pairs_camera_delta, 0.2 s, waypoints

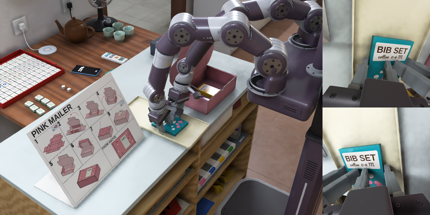R 56 37 1678, -20 91 36, 55 -20 81, 35. L 15 74 1631, 19 59 79, 55 -73 41, 35. Base. Camera 1074, -1 -79 -61

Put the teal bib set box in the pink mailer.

R: position x=-1 y=-25 z=-22 rotation rx=-0.6 ry=-0.4 rz=+0.4 grip=-1 | L: position x=+3 y=-28 z=-18 rotation rx=+0.6 ry=+0.2 rz=-0.6 grip=-1 | base forward=+0 left=+0 turn_left=+0.0
